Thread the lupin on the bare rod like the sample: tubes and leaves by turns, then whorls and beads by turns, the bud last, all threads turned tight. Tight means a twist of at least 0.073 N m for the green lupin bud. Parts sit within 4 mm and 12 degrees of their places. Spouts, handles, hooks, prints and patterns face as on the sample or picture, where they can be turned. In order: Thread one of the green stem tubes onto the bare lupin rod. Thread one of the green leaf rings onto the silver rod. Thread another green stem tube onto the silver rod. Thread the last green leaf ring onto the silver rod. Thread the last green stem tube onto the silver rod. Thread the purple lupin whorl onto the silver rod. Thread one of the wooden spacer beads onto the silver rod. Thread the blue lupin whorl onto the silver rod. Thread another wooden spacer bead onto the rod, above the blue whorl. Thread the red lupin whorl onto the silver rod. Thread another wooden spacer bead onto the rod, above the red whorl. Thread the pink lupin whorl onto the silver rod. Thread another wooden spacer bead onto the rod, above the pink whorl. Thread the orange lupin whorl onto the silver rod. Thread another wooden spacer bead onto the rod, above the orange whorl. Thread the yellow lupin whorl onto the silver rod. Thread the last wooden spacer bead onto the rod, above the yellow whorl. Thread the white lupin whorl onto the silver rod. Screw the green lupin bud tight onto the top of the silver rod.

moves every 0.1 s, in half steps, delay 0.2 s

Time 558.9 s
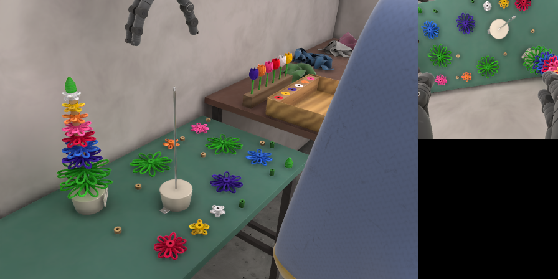C530 R473556483499600500422499437152t500408677i515590678m485590678e581452502

R500498497
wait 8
R501498496t500501500i500499500m500499500
R505506491t500509500i500491500m500491500
R511514486500498500500t500512500i500488500m500488500
R516522482500490500500t500511499i500489499m500489499
R520524480500480500500t500508499i500490499m500490499
R523530477501472498500t500506500i500489500m500489500
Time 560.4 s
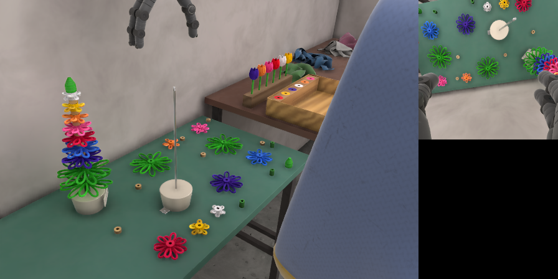C530 R474558482499600500423499437142t500417677i515581679m485581679e581453503

R524532476501468498500t500506500i500488500m500488500
R521530476498468499500t500506500i500488500m500488500e507506508
R519524479498474499500t500507500i500488500m500488500
R515518484500484500500t500508500i500488500m500488500
